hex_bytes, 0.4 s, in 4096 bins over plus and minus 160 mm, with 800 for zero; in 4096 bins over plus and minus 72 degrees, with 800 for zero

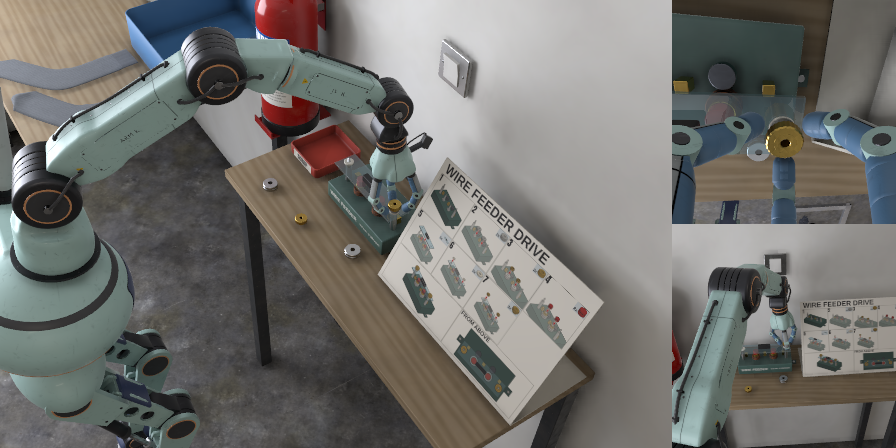R 130 1239 1208, 9 99 -9, 12 -10 -99, 33, tips 0 -25 147, 21 12 147, -21 12 147. Base. Camera 1361, 0 73 68, 100 -1 0

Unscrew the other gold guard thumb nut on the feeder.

8037FF7F87F98067ACEF98008588017A77D28028597CF7FE800800800
